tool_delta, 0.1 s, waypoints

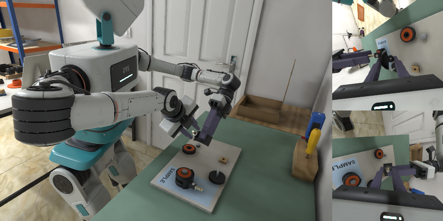R 113 403 678, 43 71 56, 61 -69 40, 30. L 168 447 707, -43 71 -56, 44 71 56, 46. Base. Camera 1372, 2 43 90, 100 -4 0

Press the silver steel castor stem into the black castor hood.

R501492470500501500500 L493504505494501502490 B500500500
